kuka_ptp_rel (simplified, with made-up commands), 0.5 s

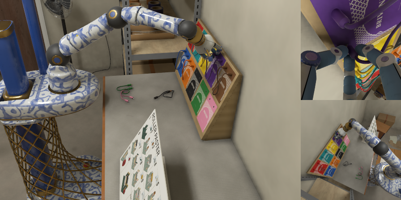R joints 1 54 -46 53 85 71 162, 780 -104 338, 63 42 -65, -74 58 -34, 8, tips 0 -13 146, 12 9 151, -7 1 145. Torso joints 586. Base. Camera 326 -1332 963, 10 81 -57, 99 -13 -1

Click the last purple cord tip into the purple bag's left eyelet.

PTP_REL {A1 0.64, A2 1.06, A3 0.27, A4 -1.97, A5 0.06, A6 -0.07, A7 0.94}
GRIP(0.0)
